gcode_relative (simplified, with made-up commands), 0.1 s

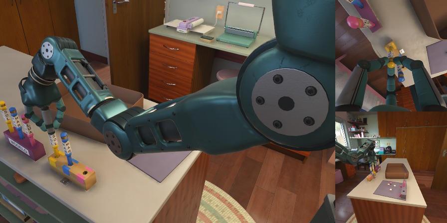R 608 -202 163, 0 0 -100, -97 -25 0, 12, tips 0 -14 152, 12 7 152, -12 7 152. Base. Camera 158 244 614, 20 -80 -56, -96 -28 6

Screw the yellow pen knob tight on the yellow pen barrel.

G91 G1 X0.3 Y0.1 Z0.5 A0.0 B0.0 C-6.8 S0.0
